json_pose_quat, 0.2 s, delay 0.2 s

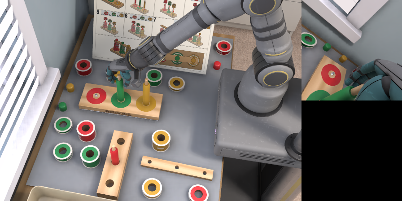R 493 25 897, 0 0 -100, 95 -31 0, 30, tips 12 18 104, 20 61 106, 5 61 105. Base. Camera 296 720 1848, 8 -56 -83, -99 -16 2
{"arm": {"position": [0.493, 0.025, 0.897], "rotation": [0.003, -0.810, -0.587, 0.000], "gripper": 0.030, "thumb": [0.012, 0.018, 0.104], "index": [0.020, 0.061, 0.106], "middle": [0.005, 0.061, 0.105]}, "base": [0.000, 0.000, 0.000]}

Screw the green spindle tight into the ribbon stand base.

{"arm": {"position": [0.493, 0.025, 0.895], "rotation": [0.003, -0.810, -0.586, 0.000], "gripper": 0.017, "thumb": [0.013, 0.025, 0.104], "index": [0.020, 0.052, 0.106], "middle": [0.005, 0.053, 0.105]}}
